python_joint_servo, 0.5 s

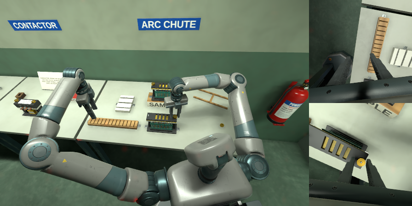R joints 111 16 -81 108 -66 97 -86, 466 10 150, 0 0 -100, 1 -100 0, 35. L joints -17 128 34 90 126 -101 -70, 498 483 278, 0 0 -100, 100 0 0, 60. Torso joints 566. Base. Camera -109 203 923, 68 -8 -73, -18 -98 -6
right.servo_j([1.934, 0.279, -1.412, 1.886, -1.160, 1.693, -1.494])
right.gripper.move(0.035)
left.servo_j([-0.299, 2.227, 0.597, 1.562, 2.201, -1.758, -1.225])
left.gripper.move(0.060)
torso.move(0.566)
base.move(0.000, 0.000, 0.000)

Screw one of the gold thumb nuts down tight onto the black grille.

right.servo_j([1.891, 0.270, -1.362, 1.886, -1.184, 1.740, -1.835])
right.gripper.move(0.019)
left.servo_j([-0.298, 2.226, 0.597, 1.562, 2.200, -1.758, -1.225])
